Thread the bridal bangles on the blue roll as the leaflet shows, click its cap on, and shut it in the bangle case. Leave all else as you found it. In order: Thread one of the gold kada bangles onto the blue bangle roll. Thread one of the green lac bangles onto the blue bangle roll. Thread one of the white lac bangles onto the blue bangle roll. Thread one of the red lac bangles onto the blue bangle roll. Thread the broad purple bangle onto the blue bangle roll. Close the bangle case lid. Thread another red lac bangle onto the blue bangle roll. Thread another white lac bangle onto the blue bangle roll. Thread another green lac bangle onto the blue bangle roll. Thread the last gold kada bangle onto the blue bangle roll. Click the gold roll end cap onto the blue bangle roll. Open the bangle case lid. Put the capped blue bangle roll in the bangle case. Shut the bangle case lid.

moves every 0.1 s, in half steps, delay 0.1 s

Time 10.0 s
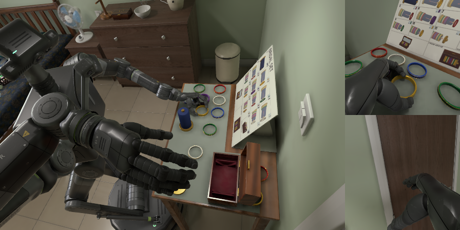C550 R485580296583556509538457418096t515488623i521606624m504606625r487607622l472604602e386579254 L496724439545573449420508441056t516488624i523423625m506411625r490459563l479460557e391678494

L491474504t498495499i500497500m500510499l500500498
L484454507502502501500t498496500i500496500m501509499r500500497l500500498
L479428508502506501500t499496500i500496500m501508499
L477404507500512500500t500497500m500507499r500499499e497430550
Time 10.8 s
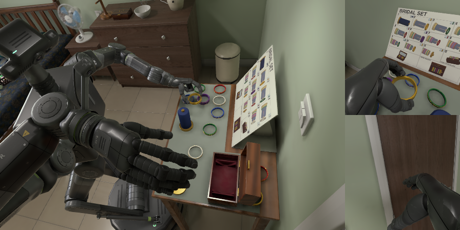C550 R485580296583556509538457418096t515488623i521606624m504606625r487607622l472604602e386579254 L489700440540574446415508448062t515493624i523418625m506413626r490459560l478460554e389661505

L457420440499520502500t500496500r500501502l501501502
L453456428500520500500t500497500m500504499
L452500425500520500500r500500502l500500501
L460528435500516500500i500499500l500500501
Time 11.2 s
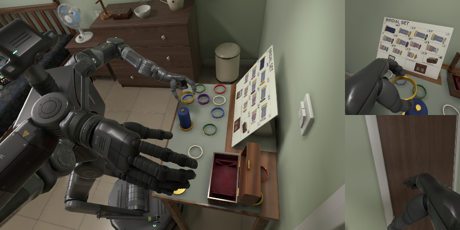C550 R485580296583556509538457418096t515488623i521606624m504606625r487607622l472604602e386579254 L480684428532574440408508462063t515493624i523417625m506414625r490460563l479461557e391655508

L474530455498512499500
L484520476l500500501
L492510490499504502500
L499502497
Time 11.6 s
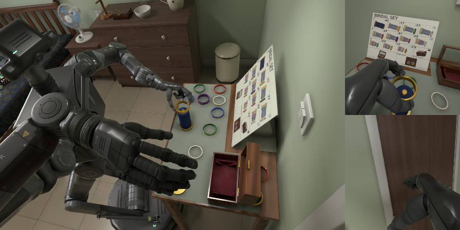C550 R485580296583556509538457418096t515488623i521606624m504606625r487607622l472604602e386579254 L474689419528573438406508468063t515493624i523416625m506414625r490459564l479461558e391660505

hold
hold
L502514501
L501528498
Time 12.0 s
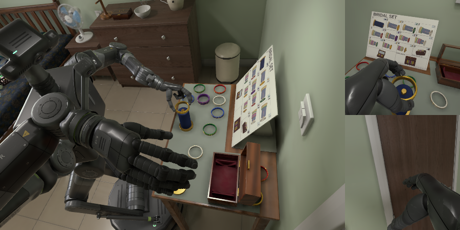C550 R485580296583556509538457418096t515488623i521606624m504606625r487607622l472604602e386579254 L474689419527574438405508469063t515493624i523416625m506414625r490459564l479461558e391661505

L499544497
L501554498e491520492
L502572501e487526487
L502588501e483534482
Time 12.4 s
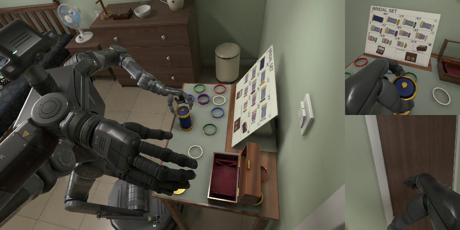C550 R485580296583556509538457418096t515488623i521606624m504606625r487607622l472604602e386579254 L474697419527574438405508469063t515493624i523416625m506414625r490459564l479461558e390664504

L500596500e479542477
L500590500e482540477
L502570501e487532480
L502546501e491522487
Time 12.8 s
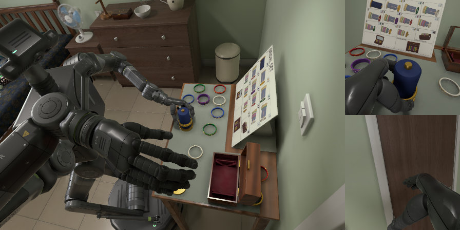C550 R485580296583556509538457418096t515488623i521606624m504606625r487607622l472604602e386579254 L474717419526574438405507469063t515493624i523416625m506414625r490459564l479461558e386671500

L502522501e495512492
Le497504498
hold
hold
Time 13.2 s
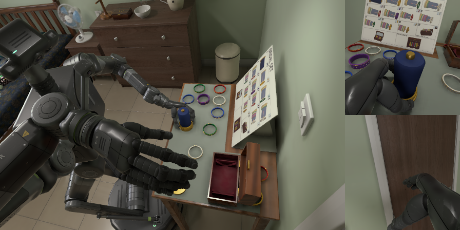C550 R485580296583556509538457418096t515488623i521606624m504606625r487607622l472604602e386579254 L474721419527573438405508469063t515493624i523416625m506414625r490459564l479461558e385674498

hold
Lt500498500m500502500
L501496503t500501500m500501500
L497486512500502500500i500499500m500499500
L493474526t500502500i500498500m500498500
L486456548500506500500t500502500i500497500m500497500
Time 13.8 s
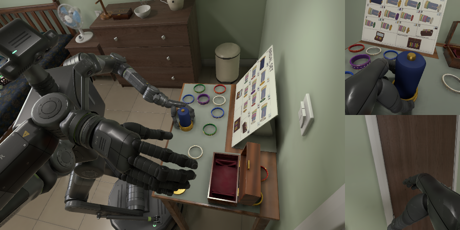C550 R485580296583556509538457418096t515488623i521606624m504606625r487607622l472604602e386579254 L474719420526574438405508469065t515495624i523416625m506413625r490459564l479461558e385673499

L484438563500510500500t500506500i500491500m500493500r500500501
L493414560498512499500t500508500i500489500m500492500l500500501
L508400540498512499500t500506500
L527394505500512500500r500501501
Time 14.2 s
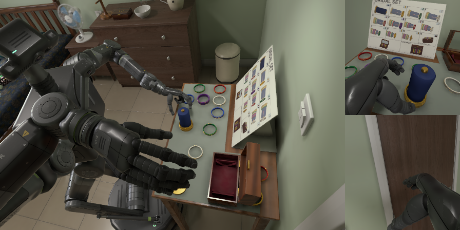C550 R485580297583556509538457418096t515488623i521606624m504606625r487607622l472604602e386579254 L471706431523573436404508475081t515502624i523405625m506405625r490459565l479461559e382657508

L543396480500512500500
L551396464500512500500
L555402461499512502500e566484492
L565416453499514502500
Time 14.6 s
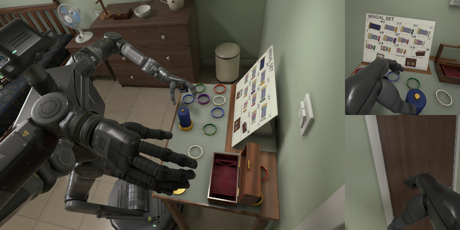C550 R485580296583556509538457418096t515488623i521606624m504606625r487607622l472604602e386579254 L479686427518573434402508482084t515503624i523404625m506404625r490460566l478461559e389648510

L576442446498516499500
L585488440498514499500
L585532440500512500500
L575568448500510500500
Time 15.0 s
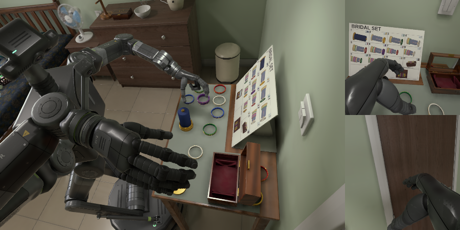C550 R485580296583556509538457418096t515488623i521606624m504606625r487607622l472604602e386579254 L491677418512573432401508491085t515503624i523404625m506404625r490460566l478461559e406650505

L560588457500508500500
L537604476
L515614491e505544473
L502616501
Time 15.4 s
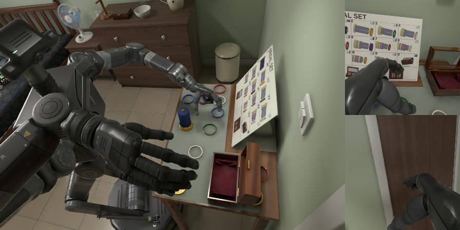C550 R486581296582556509538457418096t515488623i521606624m504606625r487607622l472604602e386579254 L504695409507573432400507498084t515503624i523404625m506404625r490460566l478461559e418659495

L499608502
L497584501
L499554502
L501526503
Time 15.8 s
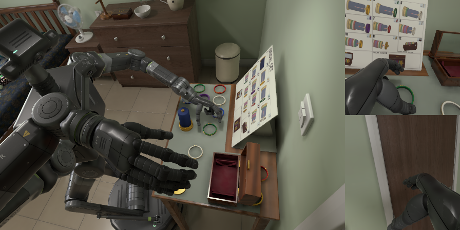C550 R485580296583556509538457418096t515488623i521606624m504606625r487607622l472604602e386579254 L504714409508573432400508497084t515503624i523404625m506404625r490460566l478461559e417666491

hold
L499500502
hold
hold
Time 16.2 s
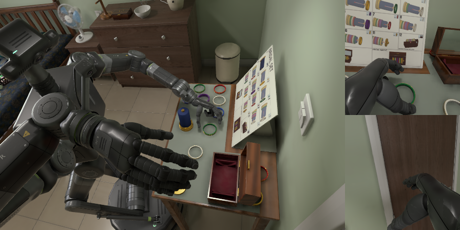C550 R485580296583556509538457418096t515488623i521606624m504606625r487607622l472604602e386579254 L504716409508573432400508497084t515503624i523404625m506404625r490460566l478461559e416668490

hold
L501508498
L501520498
L501532498
L500536500
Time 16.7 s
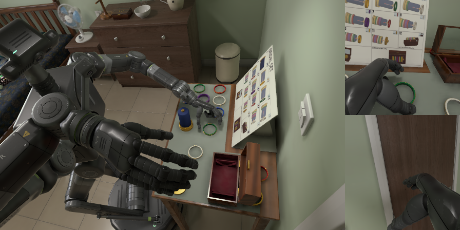C550 R485580296583556509538457418096t515488623i521606624m504606625r487607622l472604602e386579254 L504718409508573432400508497084t515503624i523404625m506404625r490460566l478461559e416669489

L502532501
L499524502
L500512500
L499506502
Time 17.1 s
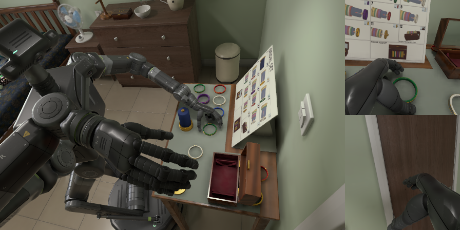C550 R485580296583556509538457418096t515488623i521606624m504606625r487607622l472604602e386579254 L504724409508573432400508497084t515503624i523404625m506404625r490460566l478461559e417671487

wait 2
Lt499499500
Lt499494500i500506500m500505500
hold
Lt499494500i500506500m500505500
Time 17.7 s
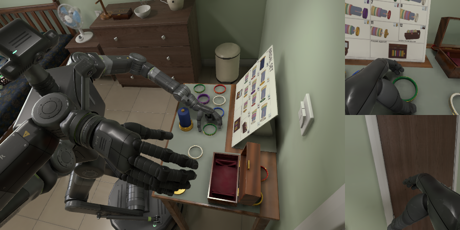C550 R485580296583556509538457418096t515488623i521606624m504606625r487607622l472604602e386579254 L504725409508573432400508497082t516502624i523405625m506405625r490460566l478461559e417671487

Lt499494500i500505500m500505500
Lt499498500i500502500m500501500
Lt499490501i500505501m500504500r500500499
Lt500480499i500510500m500509499r500500497l501500498
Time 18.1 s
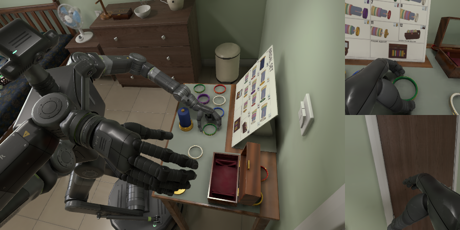C550 R485580296583556509538457418096t515488623i521606624m504606625r487607622l472604602e386579254 L504725409508573432400508497069t516496624i523412625m506411625r490460566l478461559e416671487

Lt500471497i499514499m500514498
L500498500t500480497i500508499m500512498r500500497l501500497
L500494500t499486499i500504500m500513499r500500497
L501484503t498493499i501499500m500512499l500500498
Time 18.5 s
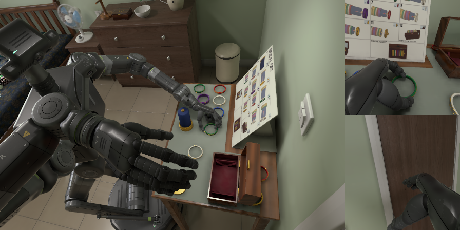C550 R485580296583556509538457418096t515488623i521606624m504606625r487607622l472604602e386579254 L504725409508573432400508497055t517487625i523425625m506410625r491460562l479461556e416671487

L500472512t498496499i500497500m500511499r500500497l500500498
L499448521t499497499i500496500m500509499l500499498
L497422527498496499500t500496500i500496501m500507500r499499498l500499498
L495400527498490499500t500496500m500506500l500499499
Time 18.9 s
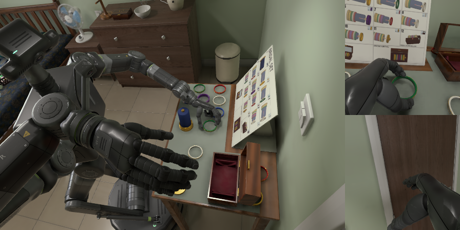C550 R486580296583556509538457418096t515488623i521606624m504606625r487607622l472604602e386579254 L504718411508573432400508497059t516491624i523422625m506412625r491460559l479460554e416668490

L492388524500486500500t500497500i500498500m500505500r499498501l500500501e480470532
L480386521500484500500r500499502l500500502e479468534
L463388517500484500500t500497500i500499500m500504500r500500503
L438406513499482502500l501501502
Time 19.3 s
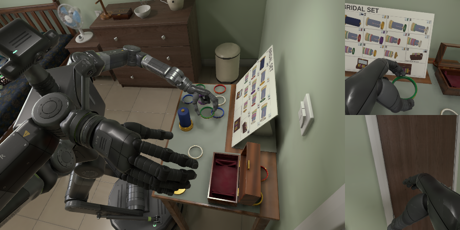C550 R485580296583556509538457418096t515488623i521606624m504606625r487607622l472604602e386579254 L502699415514573433401508488061t516492624i523419625m506413626r490459560l478460554e412663496

L415422511500482500500i500499500r500500502l501501502
L401462511500482500500t500497500r500500502
L402504509500484500500l500500501
L416532506499488502500r500500501l500500501
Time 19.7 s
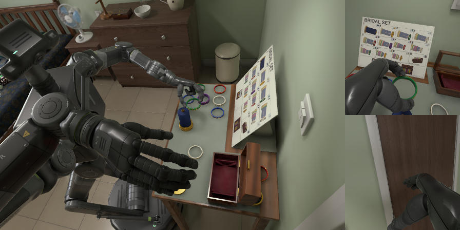C550 R485580296583556509538457418096t515488623i521606624m504606625r487607622l472604602e386579254 L485684418524573436404509474062t516492624i523418625m506413626r490459563l479461557e401659503

L441534503499492502500r500500501
L467524503
L487510501500498500500
hold
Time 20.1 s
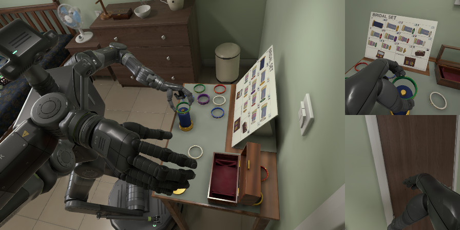C550 R485580296583556509538457418096t515488623i521606624m504606625r487607622l472604602e386579254 L475689419527573437405508469062t516492624i523418625m506413626r490459564l479461558e391661505

Lr500500501
Ll500500501
L500502500
L497514501
L497526501e494502499
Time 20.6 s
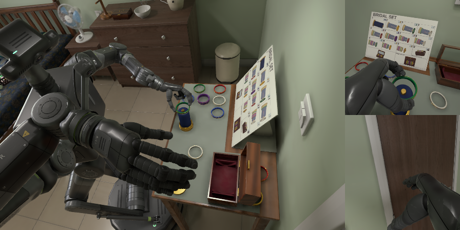C550 R485580296583556509538457418096t515488623i521606624m504606625r487607622l472604602e386579254 L474690419527573437405508469062t516492624i523418625m506413626r490459565l478461559e391661505

L497538501
L500546500
L500566500
L502580501
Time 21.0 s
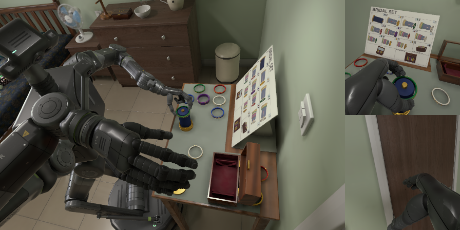C550 R485580296583556509538457418096t515488623i521606624m504606625r487607622l472604602e386579254 L474698419527573437405508469062t516492624i523418625m506413626r490459565l478461559e389663504

L502584501
L500578500
L500560500
L500542500
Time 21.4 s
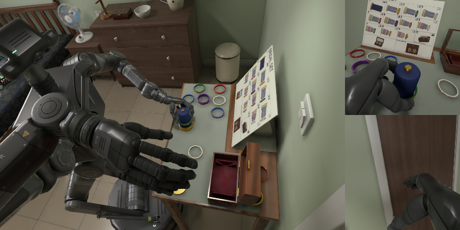C550 R485580296583556509538457418096t515488623i521606624m504606625r487607622l472604602e386579254 L474712419527573437405508469062t516492624i523418625m506413626r490459565l478461559e386670500

L502520501
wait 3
Lt500499500m500502500
L501496503t499500500m500501500
L497488512t500501500i500499500m500499500e503482514
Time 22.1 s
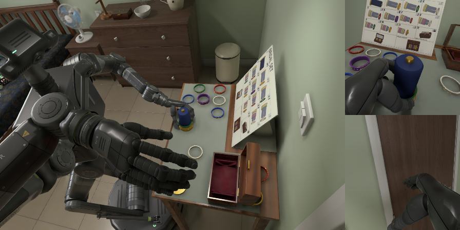C550 R485580296583556509538457418096t515488623i521606624m504606625r487607622l472604602e386579254 L474718419527573437405508469062t516493624i523417625m506413626r490459565l478461559e385673499

L494478525t500501500i500498500m500498500
L488458545500502500500t500502500i500497500m500497500
L484440556t500503500i500497500m500496500
L485420550500502500500t500508500i500490500m500492500
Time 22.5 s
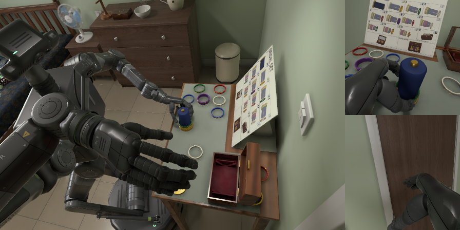C550 R485580296583556509538457418096t515488623i521606624m504606625r487607622l472604602e386579254 L472714423527573437405508469066t516494624i523416625m506411626r490459565l478461559e384667503

L492410528502504501500t500508500i500489500r500500501l500500501
L505408489m500496500
L514412452
L521416426499502502500l501500500
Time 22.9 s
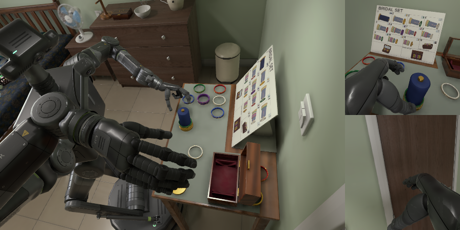C550 R485580297583556509538457418096t515488623i521606624m504606625r487607622l472604602e386579254 L470697429526573437405509471084t516502624i523404625m506403626r490459566l478461559e382653510

L523418422500504500500e580532470
L526426417502504501500t499500500m500500499
L526440410502504501500
L528470399
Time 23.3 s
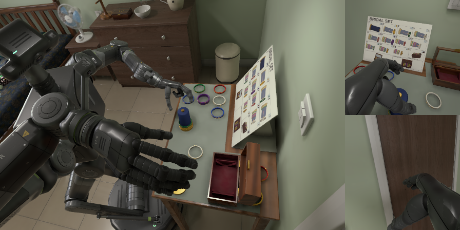C550 R485580296583556509538457418096t515488623i521606624m504606625r487607622l472604602e386579254 L474682415524574437404508473085t515503624i523404625m506403626r490459566l479461559e397659504

L529500398500504500500
L531532399e572558411
L528552407
L524568416502502501500
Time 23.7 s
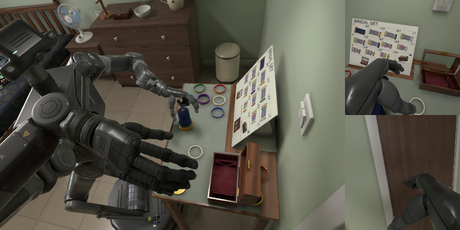C550 R485580296583556509538457418096t515488623i521606624m504606625r487607622l472604602e386579254 L480680395522574437403508475085t515503624i523404625m506403625r490459566l479461559e415671488

L519576425
L516590441501502498500
L511600460501502498500e483540463
L506602483500502500500e476530482
